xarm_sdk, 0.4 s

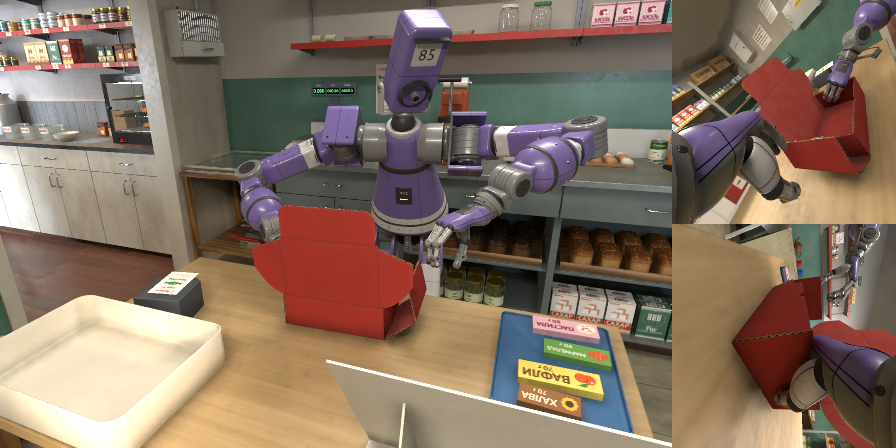R 540 -197 34, 71 2 -70, 14 97 18, 5, tips 13 36 124, 21 55 123, 5 57 126, -12 60 122. L 530 151 168, 24 -18 -95, -54 79 -28, 51, tips 15 -14 124, 21 -79 125, 4 -80 125, -12 -82 122. Base. Camera 1428 165 580, -90 -26 -34, -27 96 -3
right.set_servo_cartesian([540.5, -196.9, 33.7, 165.7, 43.7, 161.6])
right.set_gripper_position(47)
right.move_thumb(13.3, 35.7, 124.2)
right.move_index(20.8, 54.9, 123.3)
right.move_middle(4.6, 57.0, 125.9)
right.move_ring(-12.5, 60.3, 122.0)
left.set_servo_cartesian([529.9, 150.6, 167.7, -163.4, 5.6, -144.3])
left.set_gripper_position(451)
left.move_thumb(14.9, -13.6, 124.5)
left.move_index(21.1, -79.0, 125.2)
left.move_middle(4.2, -80.3, 125.3)
left.move_ring(-12.4, -82.1, 121.8)
base.move(0.0, 0.0, 0.0)

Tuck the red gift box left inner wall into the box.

right.set_servo_cartesian([540.8, -198.6, 18.6, 165.2, 45.9, 161.6])
right.set_gripper_position(0)
right.move_thumb(16.9, 53.1, 118.1)
right.move_index(20.6, 52.5, 123.0)
right.move_middle(4.7, 51.4, 123.4)
right.move_ring(-12.5, 57.5, 121.4)
left.set_servo_cartesian([547.7, 183.5, 144.1, -157.6, 9.2, -160.6])
left.set_gripper_position(378)
left.move_thumb(14.9, -20.2, 123.5)
left.move_index(21.1, -74.6, 125.2)
left.move_middle(4.2, -76.8, 125.0)
left.move_ring(-12.4, -78.1, 121.8)
